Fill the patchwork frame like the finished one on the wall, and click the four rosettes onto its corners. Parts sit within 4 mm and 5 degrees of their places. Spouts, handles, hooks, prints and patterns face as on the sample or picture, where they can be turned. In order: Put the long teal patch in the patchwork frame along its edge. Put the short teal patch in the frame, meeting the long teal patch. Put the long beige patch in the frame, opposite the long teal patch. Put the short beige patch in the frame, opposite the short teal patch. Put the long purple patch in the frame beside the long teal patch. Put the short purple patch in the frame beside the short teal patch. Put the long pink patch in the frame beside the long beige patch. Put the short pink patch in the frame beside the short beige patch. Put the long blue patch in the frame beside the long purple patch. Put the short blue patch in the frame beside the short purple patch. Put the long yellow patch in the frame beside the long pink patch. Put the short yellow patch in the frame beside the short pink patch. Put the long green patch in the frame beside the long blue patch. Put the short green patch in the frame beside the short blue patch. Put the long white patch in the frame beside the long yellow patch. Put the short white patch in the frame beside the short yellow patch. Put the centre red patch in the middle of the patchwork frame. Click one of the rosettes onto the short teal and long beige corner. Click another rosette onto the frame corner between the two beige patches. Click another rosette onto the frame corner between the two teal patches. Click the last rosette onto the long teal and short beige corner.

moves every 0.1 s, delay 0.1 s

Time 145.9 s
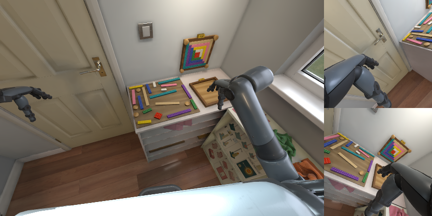C552 R569608352501600501491499600096t517487622i529606624m506607625r482607621e597607257 L373599333500600499509499400096t517513622i529394624m506393625r482393621e391598236 E494552

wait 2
Rr501490501
Rr504458495
Rr505436468
Rr504446448
Rr501474452
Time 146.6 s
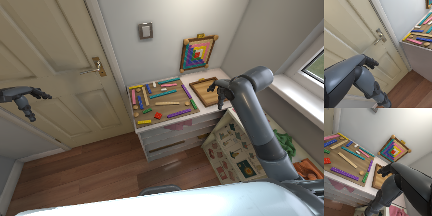C552 R569608352501600501491499600096t517487622i529606624m506607625r487553606e597607257 L373599333500600499509499400096t517513622i529394624m506393625r482393621e391598236 E494552

hold
Rr500500492
Rr500500497
R495500501t500506502i499494501m500494500
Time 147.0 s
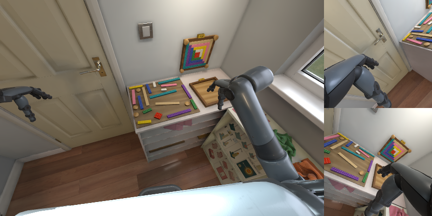C552 R569608352501600501491499600096t517487622i529606624m506607625r487540568e597607257 L373599333500600499509499400096t517513622i529394624m506393625r482393621e391598236 E494552

R486500504t500511502i499489501m500488500
R475502507t500512502i499489501m500488500
R466505510t500511500i499488500m500488500
R466516510t500510500i499488500m500488500
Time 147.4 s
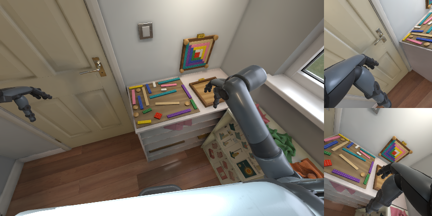C551 R561608355500600501491500600080t517498624i528595625m506596625r487540567e594608262 L373599334500600499509499400096t517513622i529394624m506393625r482393621e391598237 E494552

R473533508500499500500t500509500i499489500m500488500
R482545505t500511500i499489500m500488500
R490550502t500511500i499488500m500488500
R495547501500500501500t500509500i499488500m500488500
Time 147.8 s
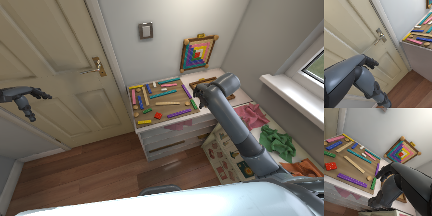C552 R551623358501600500490500600054t517510624i527581625m506581625r487540567e591611259 L373599334500600499509499400096t517513622i529394624m506393625r482393621e391598236 E494552

R497542500t500509500i499495500m500495500
R498532500t500509500i500495500m500495500
R500520500500500500500t500502499m500498499
R500510500t501510497i499491498m500492498r500500498
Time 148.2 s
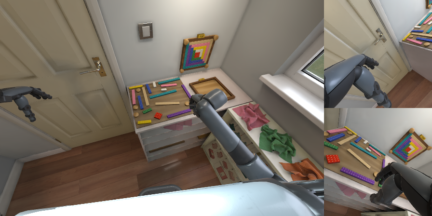C552 R550640358500600500490500600035t517521624i526572625m506572625r487540567e589613255 L373599334500600499509499400096t517513622i529394624m506393625r482393621e391598236 E494552

Rt500503500i500499500m500498500r500500501
Rt500508499i500497499m500497500r500500499
Rt499498501i500503501m500502501r500500501
Rt499498500
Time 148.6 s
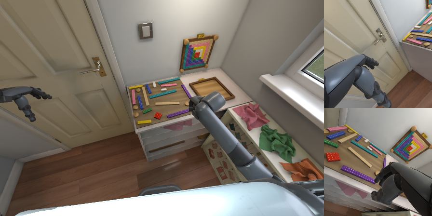C552 R550641358500600500490500600024t517527623i525567624m506568624r487540566e589613255 L373599334500600499509499400096t517513622i529394624m506393625r482393621e391598236 E494552

B504500503
Ri500501500 B515500511
R500501501 B529501523
L498502504 B542501534
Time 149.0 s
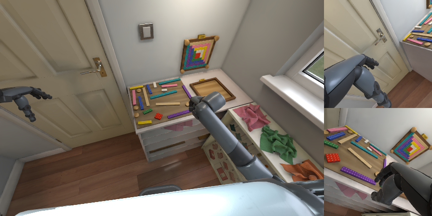C551 R550641359500600500490500600029t517524623i526569625m506569624r487540566e588613260 L373598334500600500509500400096t517513622i529394624m506393625r482393621e390598239 E494552

B552502540
L498503503 B558502543
R498500501 B559503545
B556502543
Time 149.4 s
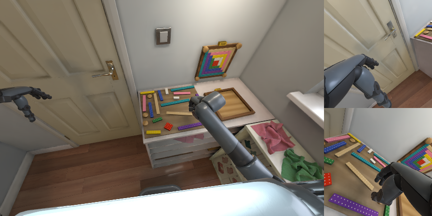C552 R550642358500600500490500600029t516524623i526569625m506569624r487540567e588613259 L373599333500600499509499400096t517513622i529394624m506393625r482393621e390598237 E494552

B550502538
B541501529
R501499498 B529501521
L501498498 B514500509
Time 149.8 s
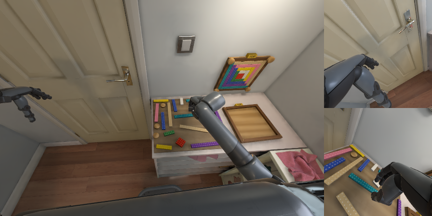C552 R550642358500600499490501600029t516524623i526569625m506569624r487540567e589613255 L373599333501600499509499400096t517513622i529394623m506393625r482393621e391598236 E494552

R502498496 L502497497
hold
hold
R500500501
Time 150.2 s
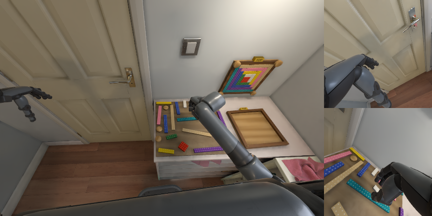C551 R550641359500600500490500600029t516524623i526569625m506569624r487540567e588613256 L373598334500600500509499400096t517513622i529394623m506393625r482393621e390598237 E494552

hold
hold
hold
hold
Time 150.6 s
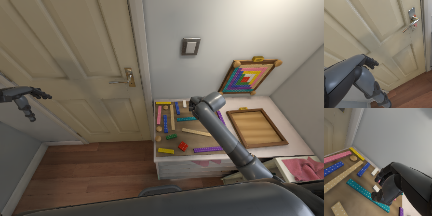C552 R550641358500600500490500600029t516524623i526569625m506569624r487540567e589613254 L373599333501600499509499400096t517513622i529394623m506393625r482393621e391598236 E494552

hold
hold
E488500
E462499
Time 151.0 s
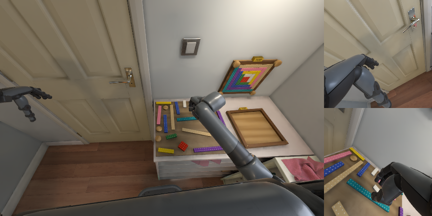C552 R550641358500600500490500600029t516524623i526569625m506569624r487540567e589613255 L373599334500600499509499400096t517513622i529394623m506393625r482393621e391598237 E494552

E429497
E398496
E381495
E379495
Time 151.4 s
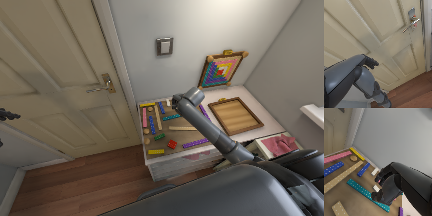C551 R510642367500600500460500592029t516524623i526569625m506569624r487540567e578613281 L348599290501600500539499408096t517513622i529394623m506393625r482393621e395598203 E476552

E396496
E428498
hold
hold
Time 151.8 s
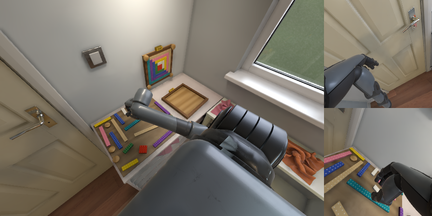C550 R454642359500600500426500568029t516524623i526569625m506569624r487540567e552613308 L339599222501600500574499432096t517513622i529394623m506393625r482393621e417598162 E452551

hold
hold
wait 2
R500501500
R499507501
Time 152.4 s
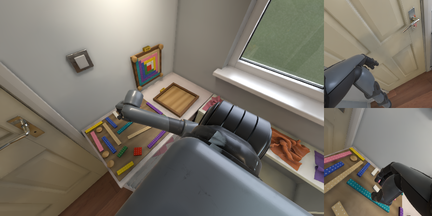C550 R450642358500600500424500565029t516524623i526569625m506569624r487540567e550613310 L340599217501600500576499435096t517513622i529394623m506393625r482393621e420598159 E450551

R497515502
R498524502
R499530501
R500527500
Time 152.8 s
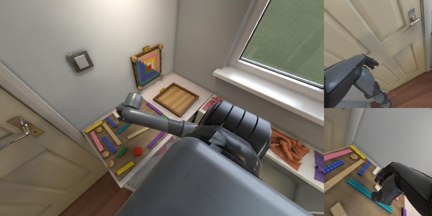C550 R449650358500600500424501565029t516524623i526569625m506570624r487540567e549614308 L340599217501600500576499435096t517513622i529394623m506393625r482393621e420598159 E450551

R500519500
R500510499
R500505499
hold
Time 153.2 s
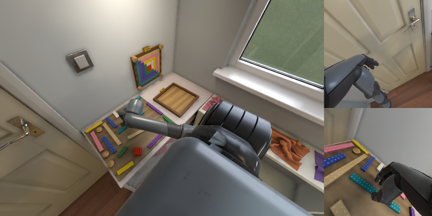C550 R449657358500600500424501565029t516524623i526569625m506570624r487540567e549615307 L340599217501600500576499435096t517513622i529394623m506393625r482393621e420598159 E450551

hold
hold
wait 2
R500506501
R501511502501499499500
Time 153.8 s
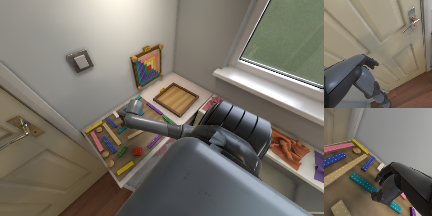C550 R449658358500600500424500565029t516524623i526569625m506570624r487540567e549615306 L340599217501600500576499435096t517513622i529394623m506393625r482393621e420598159 E450551

R501513501
R500511501
R500509500
R500506500t500502500i500497500m500498500
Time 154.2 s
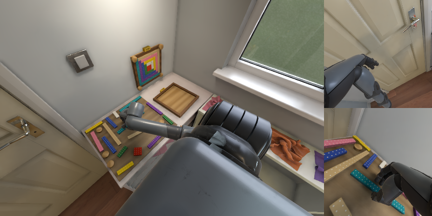C550 R449663359501600501423501564029t516524623i526569625m506570624r487540567e549615306 L340599217501600500576499435096t517513622i529394623m506393625r482393621e420598159 E450551

R500504500t500504500i500495500m500495500
hold
Rt500504500i500495500m500495500
R500500500i500495500m500495500
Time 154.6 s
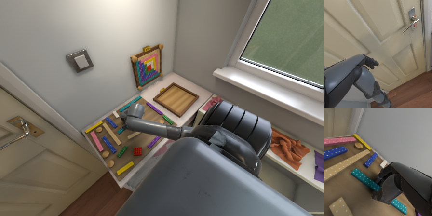C550 R449664359501600501423501564021t517527623i525565625m506565624r487540567e549615306 L340599217501600500576499435096t517513622i529394623m506393625r482393621e420598159 E450551

Rt500503500i500495500m500495500
Rt500499500i500499500m500499500
Rt501504499i500498499m500499499r500500499
Rt501508498i500497498m500498498r500500497
R501499500t501511497i500495498m500496498
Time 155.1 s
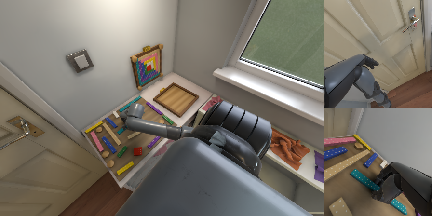C550 R449664359501600501423501564019t516527623i525563625m506563625r487540566e549615306 L340599217501600500576499435096t517513622i529394623m506393625r482393621e420598159 E450551

R500491500t501510498r500500497
R501481501500501500500r500500497
R507476505500508501500t501505499r500500497
R514476511500515500500t500503500i500498500m500498500r500500497
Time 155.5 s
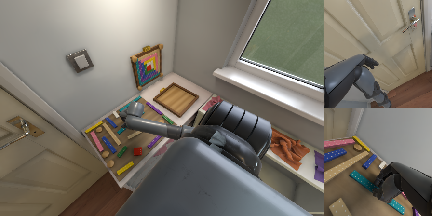C550 R450659359501600501425500566006t518536621i525558623m506559623r487540562e549615306 L340599217501600500576499435096t517513622i529394623m506393625r482393621e420598159 E450551

R521482516500518500500t499494503i500503502m500501502r500500505
R525489519500518500500t499498503i500500502m500498502
R527494520500518500500t499500502i500498501m500497501
R524496518500516499500t500505500i499495500m500495500
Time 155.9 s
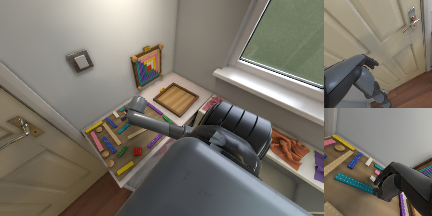C550 R458652365500600500442500581009t517533624i525560625m506559624r487540565e550616303 L340599217501600500576499435096t517513622i529394623m506393625r482393621e420598159 E450551

R513498510500509499500t500507500i499494500m500495500
Rt500506500i499495500m500495500
Rt500504499i500498499m500499499
R500500500500500500500t501508497i500495498m500496498r500500498
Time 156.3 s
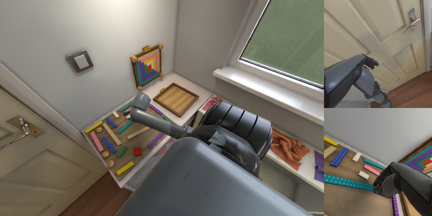C550 R464651370501600500455501589000t517540624i524553625m506552625r487540567e551616301 L340599217501600500576499435096t517513622i529394623m506393625r482393621e420598159 E450551

Rt501510497i499494498m500495498r500500497
hold
Rt501504499i500497499m500498500r500500497
Rt501503499m500499500r500500497
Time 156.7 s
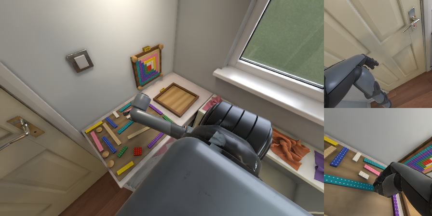C550 R464651370501600500455501589000t516542624i524552625m506550624r487540563e551616301 L340599217501600500576499435096t517513622i529394623m506393625r482393621e420598159 E450551

Rr500501498
Rr500501500
Rr500500501
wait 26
Ri500498499
hold
hold
Rr500500499
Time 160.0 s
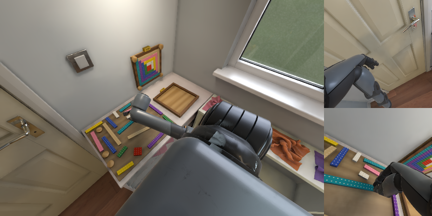C550 R465651370501600500455501589000t517542624i524553625m506551624r487541562e551616301 L340599217501600500576499435096t517513622i529394623m506393625r482393621e420598159 E450551

R499500499
R496500497500497500500
R492500494500494500500
R489499490500492500500
R486499488500490500500t500503499
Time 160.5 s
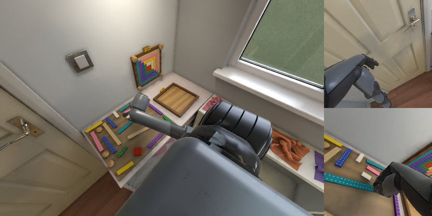C550 R461651367501600500448501586000t517542624i524553625m506551624r487541562e551616302 L340599217501600500576499435096t517513622i529394623m506393625r482393621e420598159 E450551

R484500487500489501500t500497500i500503501m500504500r500500501
R484500487500488501500t500488500i501513501m500514501r500500504
R484502487500488500500t500484500i501515500m500517500r500500505
R485504488500489500500t500485500i501513500m500515500
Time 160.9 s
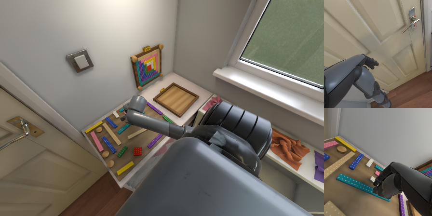C550 R454651362501600500434500575012t517533624i525562625m506561625r487540565e550616304 L340599217501600500576499435096t517513622i529394623m506393625r482393621e420598159 E450551

R487507489500489500500r500500502
R490510491500490500500i500503500
R494511495500493501500
R498509498500496501500
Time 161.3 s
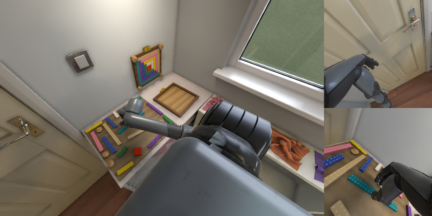C550 R450655358501600501425500566028t517524623i526569625m506569625r487540567e549615306 L340599217501600500576499435096t517513622i529394623m506393625r482393621e420598159 E450551

R500506499499498500500
R500503500
hold
R500500500
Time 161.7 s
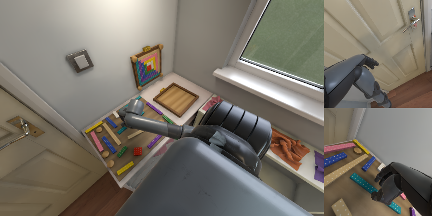C550 R449657358501600500423500564029t516524624i526569625m506570625r487540567e549615306 L340599217501600500576499435096t517513622i529394623m506393625r482393621e420598159 E450551

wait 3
R500506500501500500500
R499512500
R499514500
R500512500
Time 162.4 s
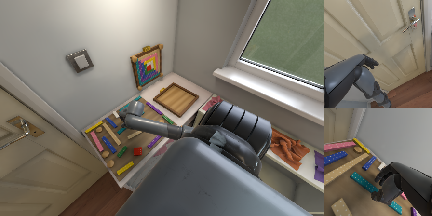C550 R449660358501600501423500564029t516524624i526569625m506570625r487540567e549616305 L340599217501600500576499435096t517513622i529394623m506393625r482393621e420598159 E450551

R501509500
R500506500t500504500i500496500m500497500
R500504500t500506500i499494500m500495500
Ri499494500m500495500
